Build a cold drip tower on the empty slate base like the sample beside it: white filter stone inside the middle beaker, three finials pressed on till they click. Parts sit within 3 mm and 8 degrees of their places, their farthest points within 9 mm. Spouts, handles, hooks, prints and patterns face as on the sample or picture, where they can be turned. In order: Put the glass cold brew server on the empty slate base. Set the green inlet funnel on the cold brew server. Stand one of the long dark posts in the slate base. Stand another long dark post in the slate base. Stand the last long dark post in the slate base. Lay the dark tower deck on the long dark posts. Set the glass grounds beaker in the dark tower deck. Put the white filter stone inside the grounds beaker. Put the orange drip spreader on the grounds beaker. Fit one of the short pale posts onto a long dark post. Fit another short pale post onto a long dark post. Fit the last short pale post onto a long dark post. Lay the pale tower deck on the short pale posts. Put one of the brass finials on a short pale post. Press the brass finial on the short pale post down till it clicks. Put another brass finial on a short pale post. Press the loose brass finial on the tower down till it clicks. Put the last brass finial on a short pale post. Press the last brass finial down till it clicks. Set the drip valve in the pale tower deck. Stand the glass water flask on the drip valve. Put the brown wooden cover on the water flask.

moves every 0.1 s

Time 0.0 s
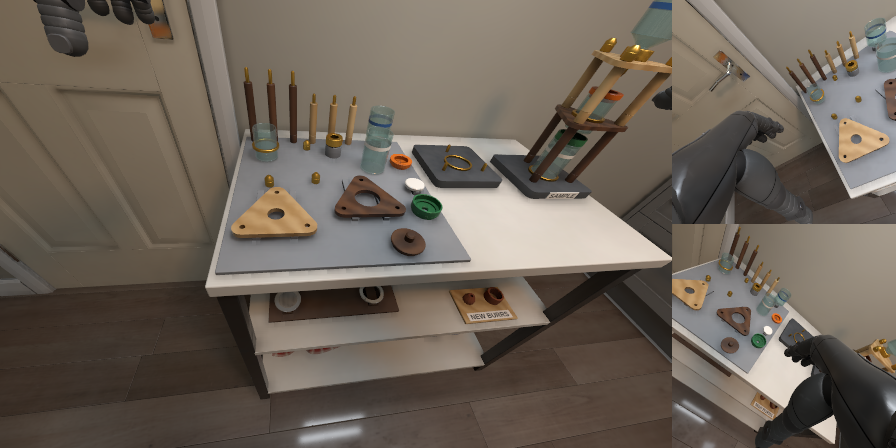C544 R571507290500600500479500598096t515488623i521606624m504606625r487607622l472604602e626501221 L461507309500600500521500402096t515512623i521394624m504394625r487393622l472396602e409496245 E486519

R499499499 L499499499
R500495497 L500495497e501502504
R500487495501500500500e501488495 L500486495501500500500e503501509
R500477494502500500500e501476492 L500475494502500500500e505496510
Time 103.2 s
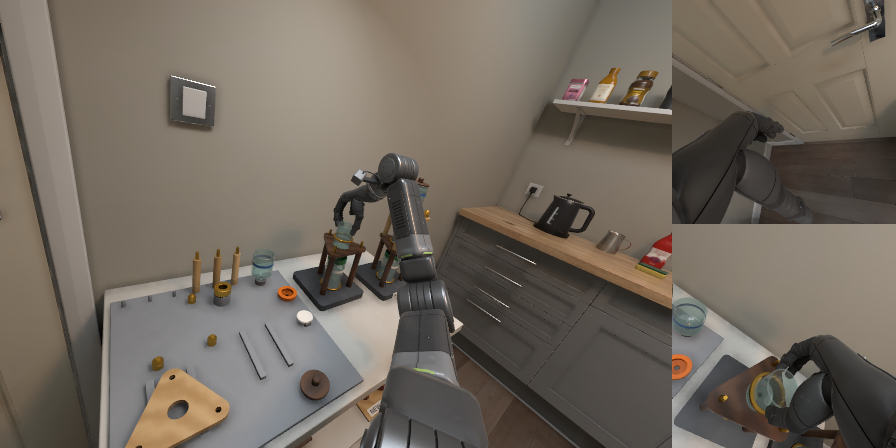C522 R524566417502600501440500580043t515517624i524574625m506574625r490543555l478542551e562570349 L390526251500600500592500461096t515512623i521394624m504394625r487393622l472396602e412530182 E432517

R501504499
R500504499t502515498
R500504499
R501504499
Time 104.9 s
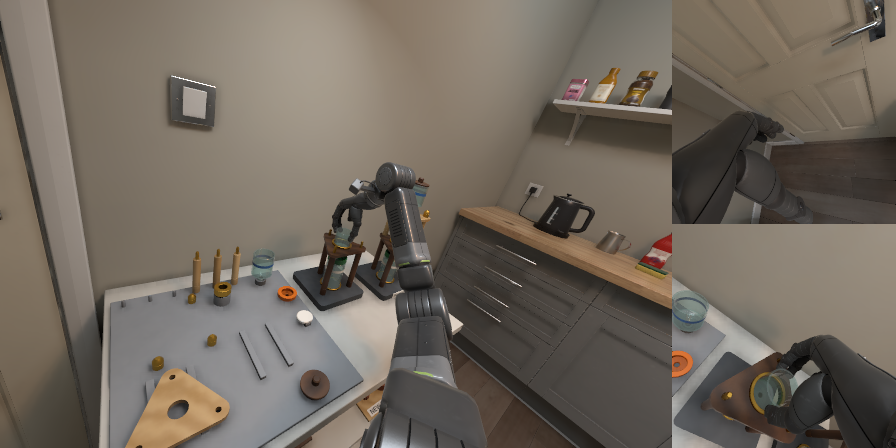C522 R524571418502600501440500580043t516517624i524574625m506574625r490543555l478542551e563574348 L390526251500600500592500461096t515512623i521394624m504394625r487393622l472396602e412530182 E432517

Rt500501500i500499500m500499500
Rt500499500i499501500m500501500
Rt500499500i499502500m500502500
Rt500499500i500502500m500502500
Rt500498500i500503500m500503500
Rt500493500i500507500m500507500r500498502l500499502
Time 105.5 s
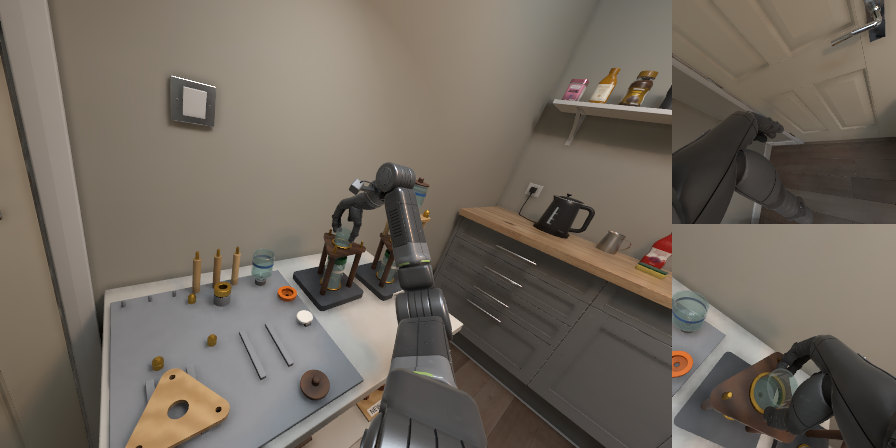C522 R524571418502600501440500580049t516514625i524577626m506577626r490543555l478542551e562575348 L390526251500600500592500461096t515512623i521394624m504394625r487393622l472396602e412530182 E432517

Rt500495500i500507500m500507500r500499503l500499503
Rt499497500r500498507l501498506
Rl501500504
R500495499l501500502
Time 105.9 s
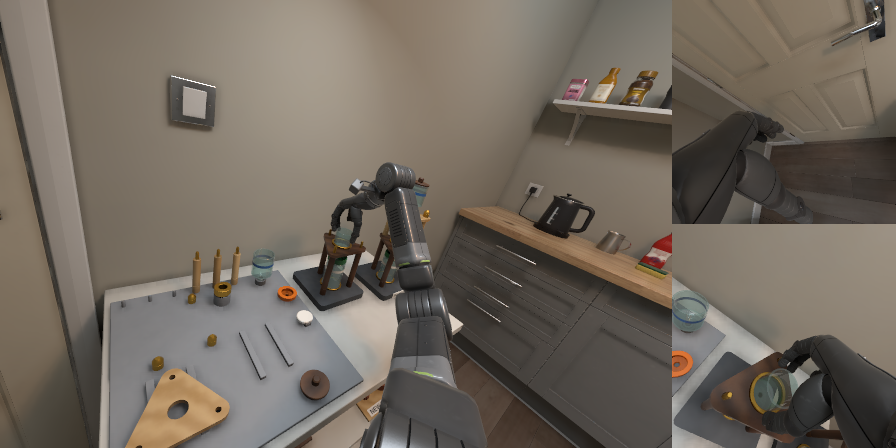C522 R524571418502600501440500580060t515509625i524584626m506584626r490540562l478540556e562575348 L390526251500600500592500461096t515512623i521394624m504394625r487393622l472396602e412530182 E432517

R500488499r500500502l500500502
R500480496500501500500r500500502
R498474490500504500500t500501500r500500502
R493476480501508501500r500500502l501500501
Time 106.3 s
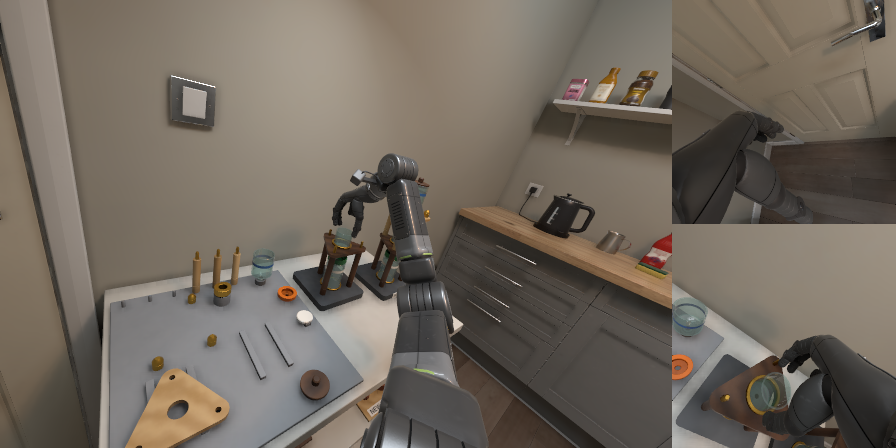C522 R523565416502600501442501581060t515509625i524584626m506584626r490540564l478540558e562570349 L390526251500600500592500461096t515512623i521394624m504394625r487393622l472396602e412530182 E432517

R487488466501511501500l501500501
R484505456500513501500
R483518453500514501500r500500501l500499501
R483526455500515501500e507530489
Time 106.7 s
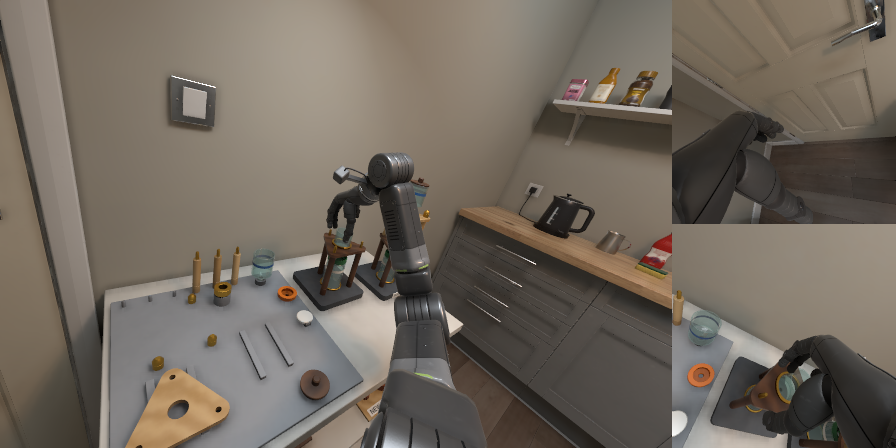C522 R517565401501600502457498590060t515509625i524584626m506584626r490540566l479539559e562579347 L390526251500600500592500461096t515512623i521394624m504394625r487393622l472396602e412530182 E432517

R484533459500515501500e514522486
R486537464500514500500e521516484
R488542468499514500500e525510483
R490546473499514501500e524508483
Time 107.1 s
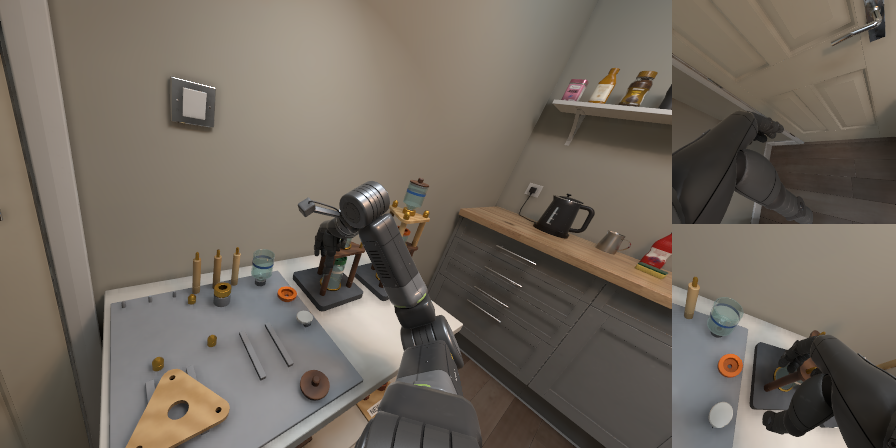C522 R511581386501600503477497597060t515509625i524584626m506584626r490540566l478539559e570586341 L390526251500600500592500461096t515512623i521394624m504394625r487393622l472396602e412530182 E432517

R493548479500515501500e518511484
R495548484500514501500e512513486
R496543489500512501500
R498536493501510501500
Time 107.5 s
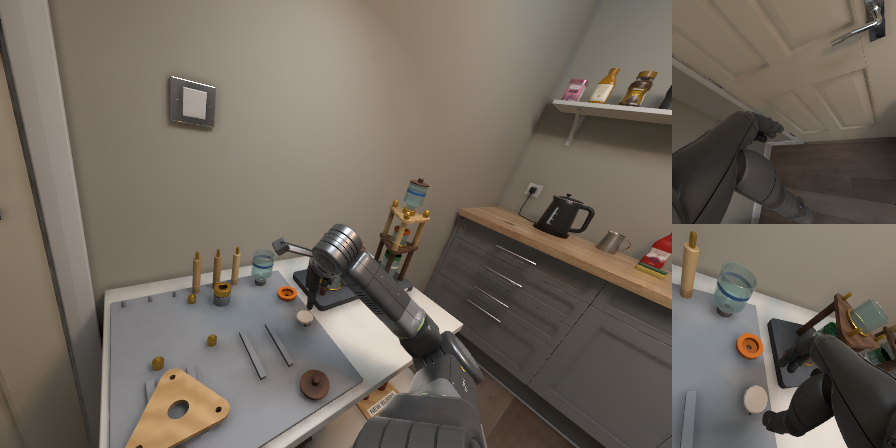C522 R508601379500600503497497600060t515509625i524584626m506584626r490540566l478539559e576591335 L390526251500600500592500461096t515512623i521394624m504394625r487393622l472396602e412530182 E432517

R499526496501508501500
R500515498500505500500
R501506499
hold
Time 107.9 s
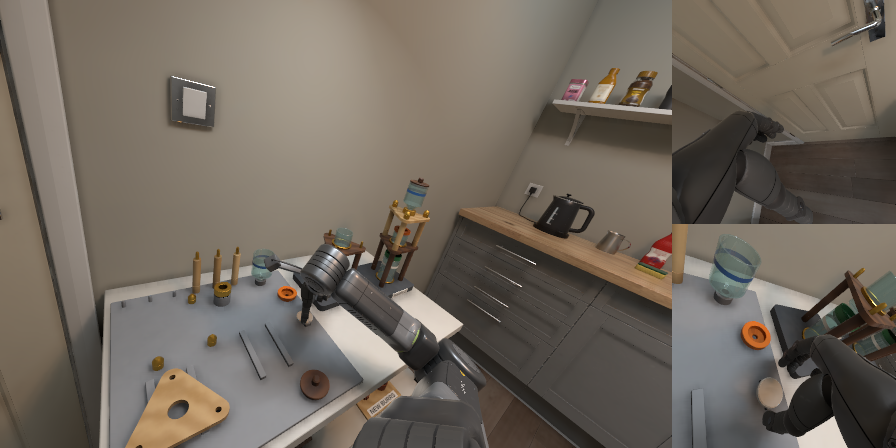C522 R508609378500600504505496600060t515509625i524584626m506584626r490540566l478539559e577593333 L390526251500600500592500461096t515512623i521394624m504394625r487393622l472396602e412530182 E432517

hold
R500498499
R500501499m500499500
R501507499t500504500i500498500m500497500r500500499
R501512499t500501500i500499500m500499500r501500500
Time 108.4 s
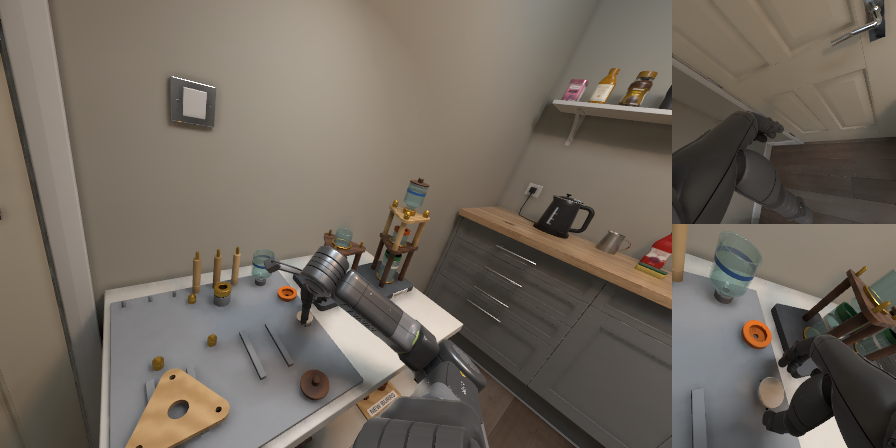C522 R508611378500600503505497600058t515510625i524584626m506583626r490540566l478539559e577594332 L390526251500600500592500461096t515512623i521394624m504394625r487393622l472396602e412530182 E432517

R501513499t500502500i500499500m500499500r501500500
R501509499i500499500r500500501
R501504499r499500500
hold
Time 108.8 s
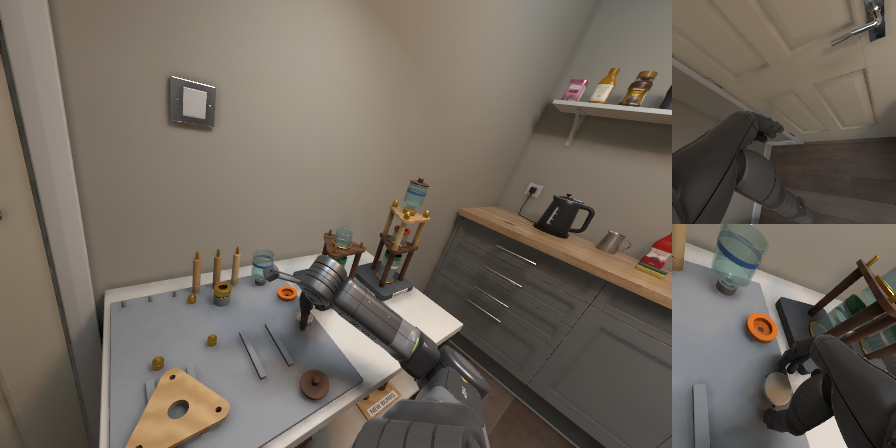C522 R508615378500600503505497600056t515512625i524582626m506582626r490540566l478539559e578595331 L390526251500600500592500461096t515512623i521394624m504394625r487393622l472396602e412530182 E432517

hold
Rt500501500i500498500m500498500
Rt500504500i500495500m500495500
Rt500505500i500495500m500495500
Ri500495500m500494500
Rt500504500i500495500m500494500
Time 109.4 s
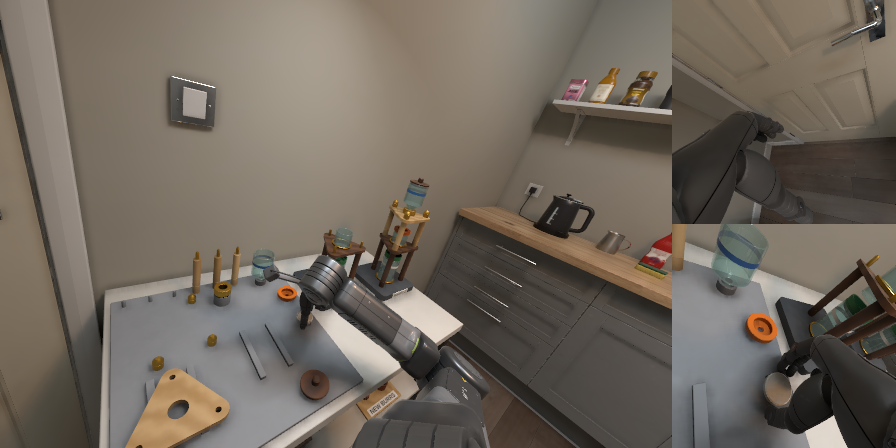C522 R508615378500600503505497600046t515516625i524577626m506577626r490540566l478539559e578595331 L390526251500600500592500461096t515512623i521394624m504394625r487393622l472396602e412530182 E432517

Rt500504500i500495500m500494500
Rt500504500i500495500m500494500
Rt500505500i500494500m500494500
Rt500502499i500499499m500499499
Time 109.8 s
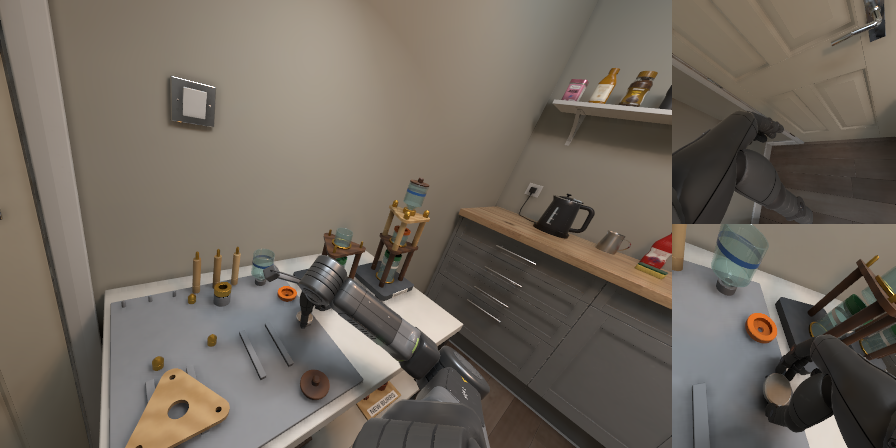C522 R508615378500600503505497600038t515518625i524571626m506570626r490540566l478539559e578595331 L390526251500600500592500461096t515512623i521394624m504394625r487393622l472396602e412530182 E432517

Rt500507498i500498499m500498498r500500499l501500499
R500499499t500512498i499496499m500496498r500500497l501500497
Rt501513498i499494499m500495498
R500498499r500500497l501500497
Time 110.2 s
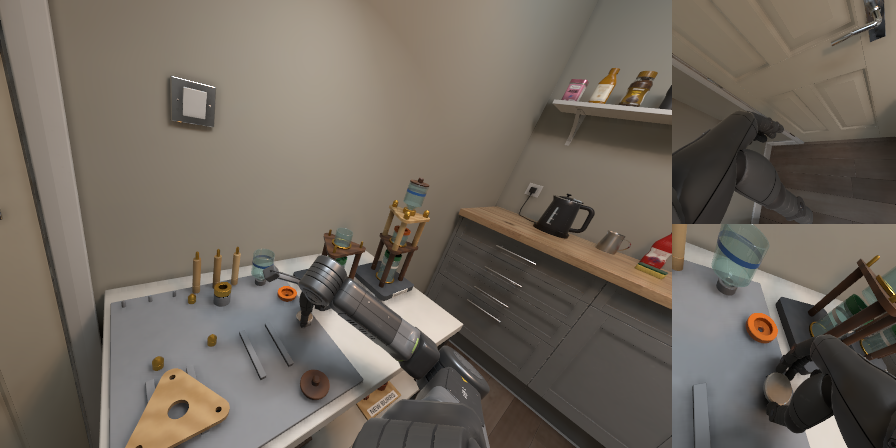C522 R508615378500600503505497600036t515520624i524572625m506571625r490540563l479539557e578595331 L390526251500600500592500461096t515512623i521394624m504394625r487393622l472396602e412530182 E432517

R500491499t501511498m500494498r500500497l501501497
R501481499m500494499e498493506
R501469500500501501500r500500497l500500498e494488511
R502460501500503500500r500501497l500500498e491484516
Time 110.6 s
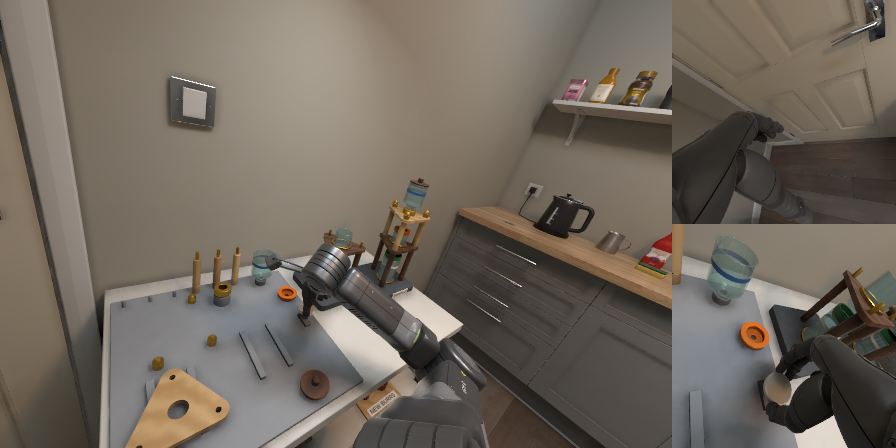C522 R508606379500600503506497600036t515520624i524572625m506571625r490540560l479539554e577593333 L390526251500600500592500461096t515512623i521394624m504394625r487393622l472396602e412530182 E432517

R502452504500503500500e491473520
R504447506500503500500e493462520
R505446510500503500500r500501498l500501499e492463518
R507447514500504500500e494463515
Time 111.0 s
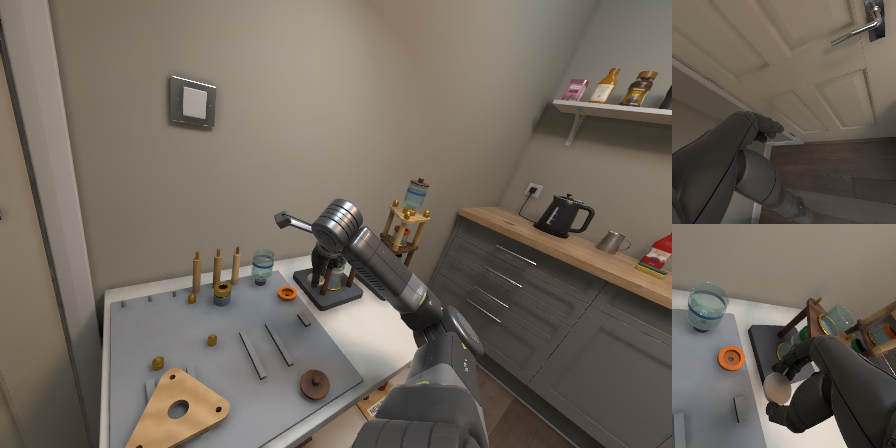C522 R510585382500600503511497599036t516520624i524572625m506571625r490541557l479540552e574580341 L390526251500600500592500461096t515512623i521394624m504394625r487393622l472396602e412530182 E432517

R509450519500504500500e495463512
R510453524500503499500r500501499l500501499e495466510
R512458530501503500500e491474509
R515463535501504500500e489482508
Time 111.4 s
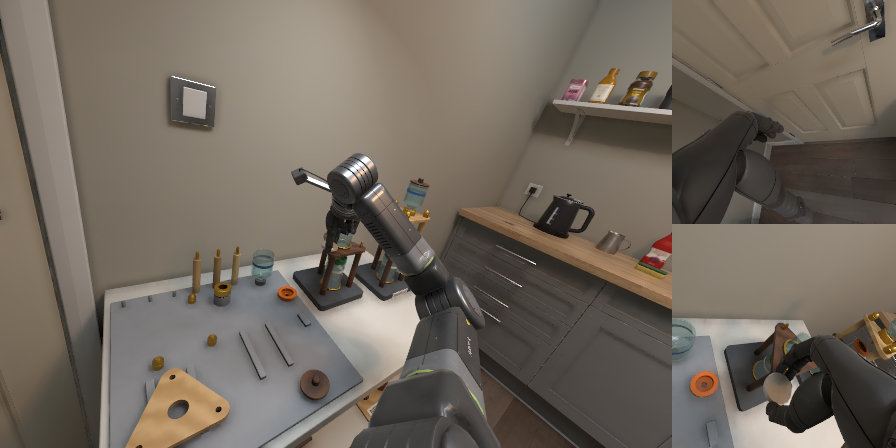C522 R514567394500600503516497599036t516520624i524572625m506571625r490542556l478541551e571566345 L390526251500600500592500461096t515512623i521394624m504394625r487393622l472396602e412530182 E432517

R518471540501504500500
R519479544501503500500
R519491543501503500500
R517500538501503500500
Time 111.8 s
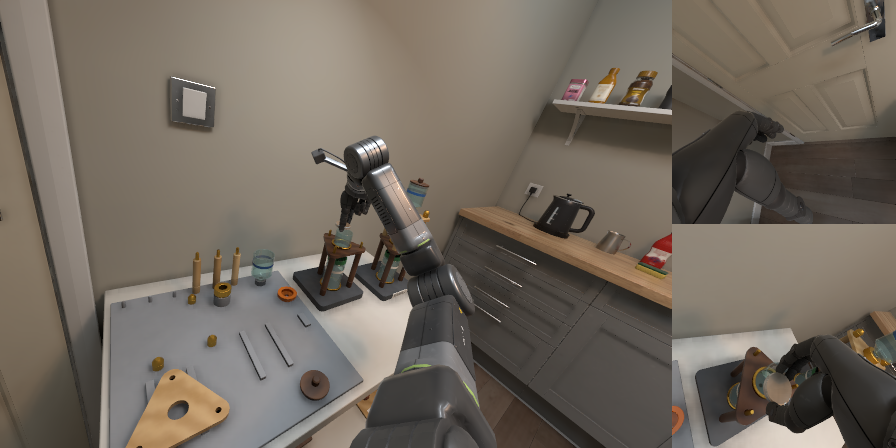C522 R521561412500600502520498598036t516520624i524572625m506571625r490542556l478541551e566561348 L390527251500600500592500461096t515512623i521394624m504394625r487393622l472396602e412530182 E432517

R512507526
R507510513502502499500
R504508504
hold
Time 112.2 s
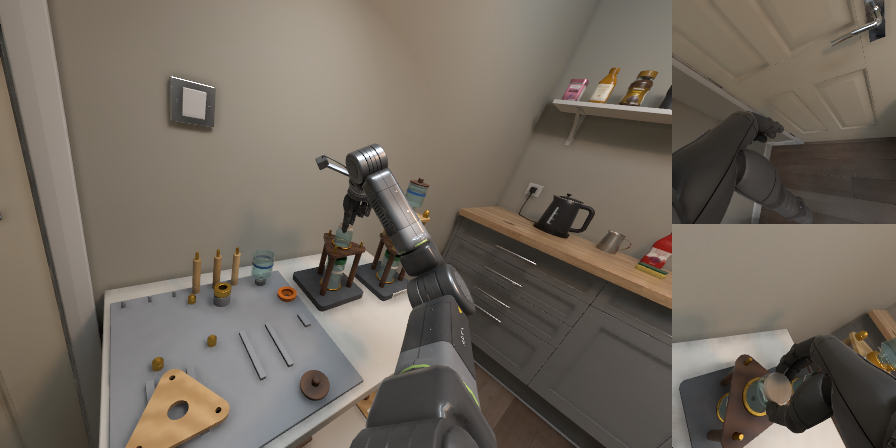C522 R524564417501600503522497597036t516520624i524572625m506571625r490542556l478541551e566562348 L390526251500600500592500461096t515512623i521394624m504394625r487393622l472396602e412530182 E432517

hold
hold
R500499498
R500501499
R501504499500500499500
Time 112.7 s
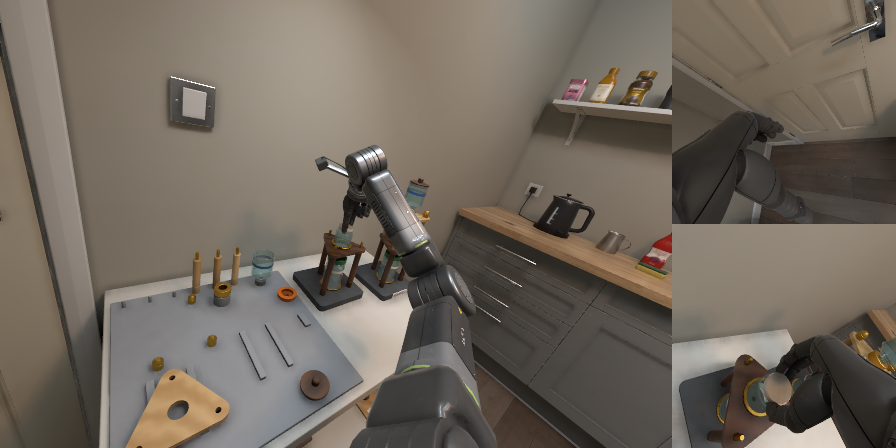C522 R524565418501600504522496597036t516520624i524572625m506571625r490542556l478541551e566562348 L390526251500600500592500461096t515512623i521394624m504394625r487393622l472396602e412530182 E432517

R501504499
R501502499
R501501499
R500503499
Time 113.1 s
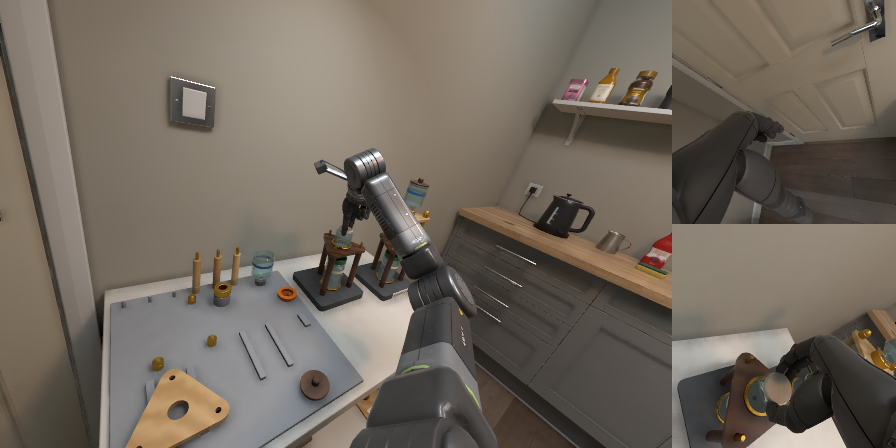C522 R524567418502600504522496597036t516520624i524572625m506570625r490542556l478541551e567562348 L390526251500600500592500461096t515512623i521394624m504394625r487393622l472396602e412530182 E432517

R500504498
R501498499
hold
hold
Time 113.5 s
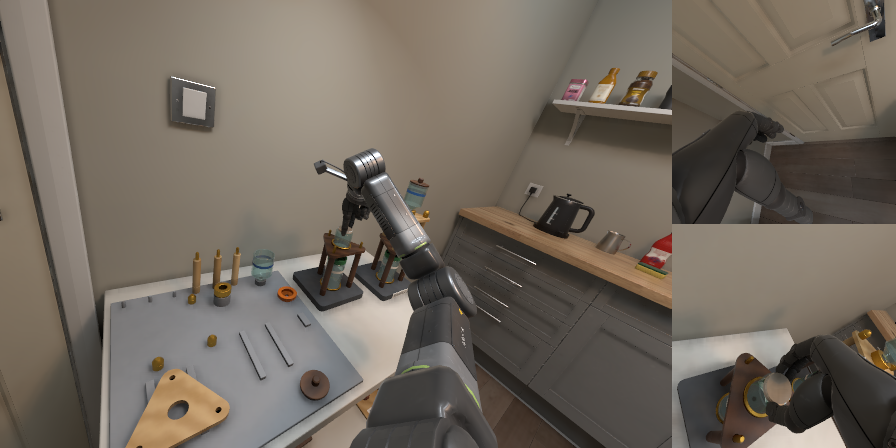C522 R524567418502600504522496597036t516520624i523572625m506570625r490542556l478541551e567562348 L390527251500600500592500461096t515512623i521394624m504394625r487393622l472396602e412530182 E432517

hold
hold
hold
Rt500508499i500495499m500496499r500501499
Rt500503500i500498500m500499500r500501500
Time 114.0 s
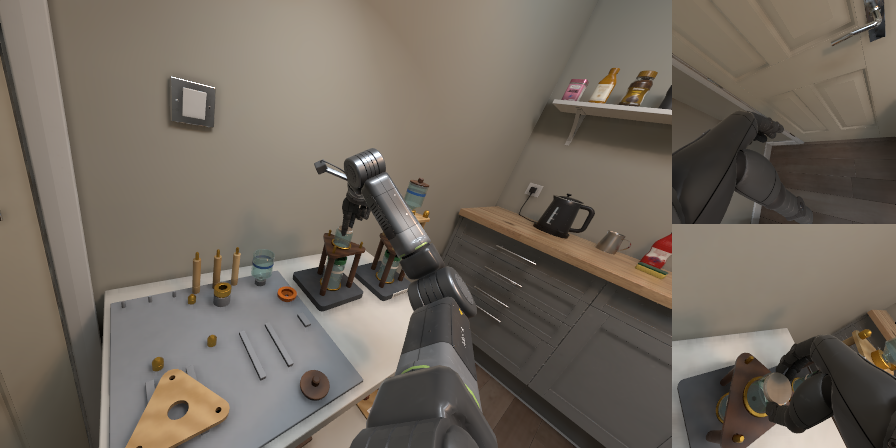C522 R524567418502600504522496597036t516520624i524572625m506571625r490542556l478541551e567562348 L390526251500600500592500461096t515512623i521394624m504394625r487393622l472396602e412530182 E432517

Rt500499500i500501500m500501500r500499500
Rt500499500i500502500m500501500r500499500
Rt500498500i500502500m500502500
Rt500498500i500502500m500503500
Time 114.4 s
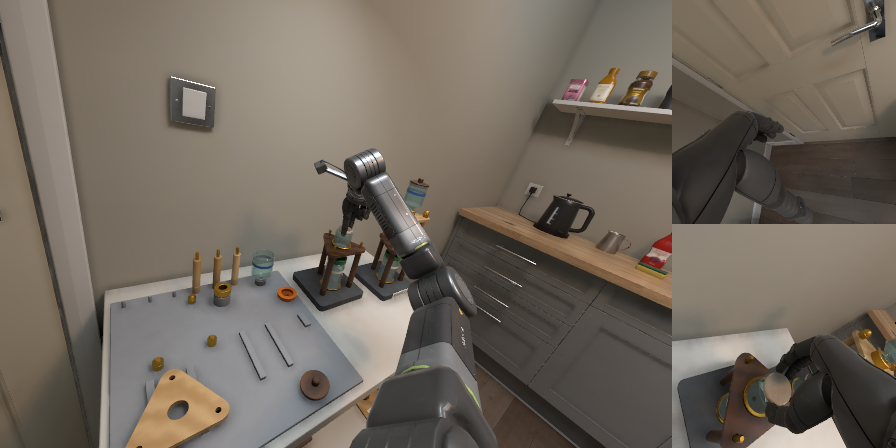C522 R524567418502600504522496597040t515518624i524574625m506572626r490542556l478541551e567562348 L390526251500600500592500461096t515512623i521394624m504394625r487393622l472396602e412530182 E432517

Rt500494500i500506500m500507500r500500502l500499501
Rt500490500i500511500m500512500r500499504l501498503
Rt500490500i500511500m500512500l501498505
Ri500508500r500499506
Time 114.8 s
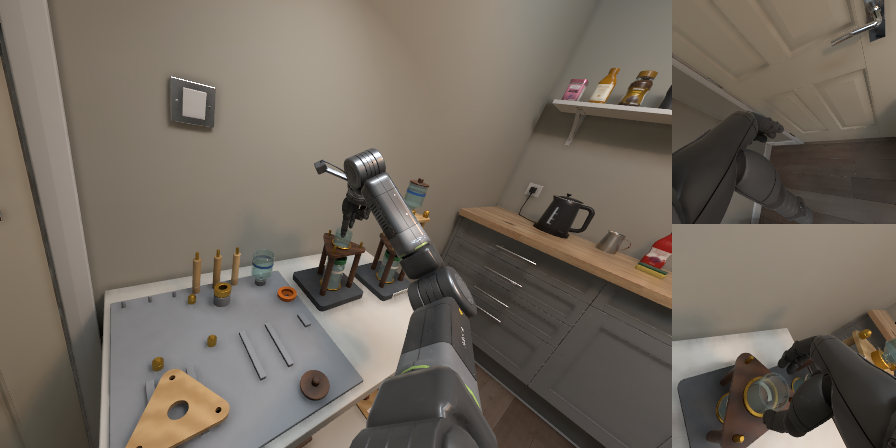C522 R524567418502600504522496597060t515509624i524584625m506584626r490541560l479539554e567562348 L390526251500600500592500461096t515512623i521394624m504394625r487393622l472396602e412530182 E432517

hold
Rr500500504l500500502
R500497498
R500489498r500500502l500500502
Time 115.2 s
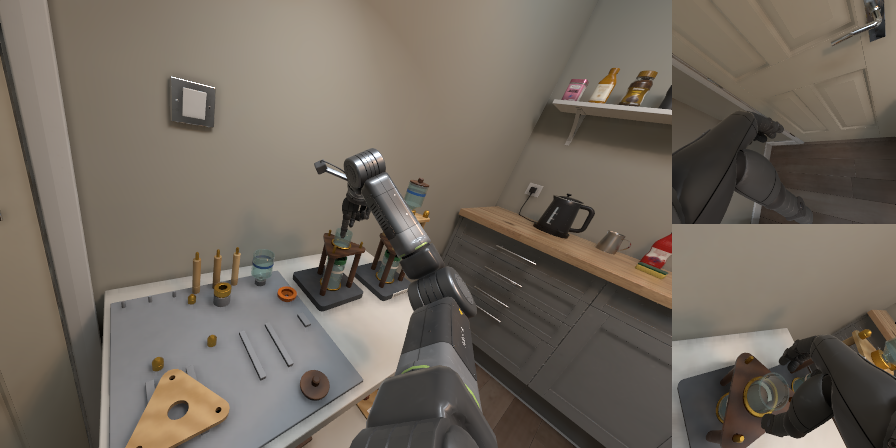C522 R524566418502600503522496597067t515506624i524587625m506587626r491540565l479539557e567562348 L390526251500600500592500461096t515512623i521394624m504394625r487393622l472396602e412530182 E432517

R498481497500499500500
R487481490500497500500l500500502
R474488481500494500500
R465503475499493500500
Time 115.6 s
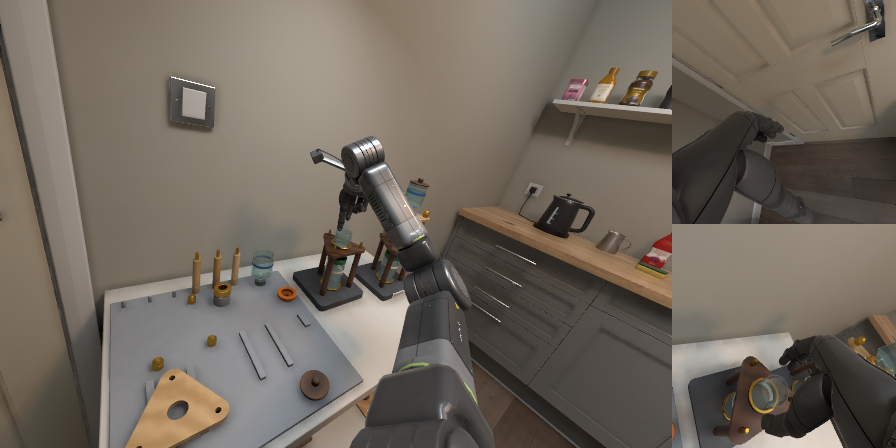C522 R518560414502600504518496598067t515506624i524587625m506587626r491540566l478539559e563560349 L390526251500600500592500461096t515512623i521394624m504394625r487393622l472396602e412530182 E432517

R462518474499492501500
R464531475499492501500
R468538477499492501500
R473543480499492501500
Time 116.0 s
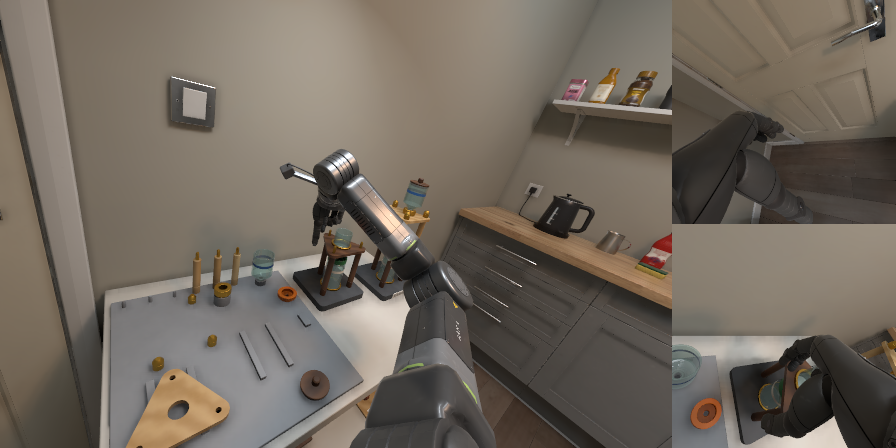C522 R503572404501600503507497600067t515506624i524587625m506587626r491540566l478539559e565561349 L390527251500600500592500461096t515512623i521394624m504394625r487393622l472396602e412530182 E432517

R477547483499492501500
R482550487499492501500
R486550490499492501500e509504496
R491547493499493501500
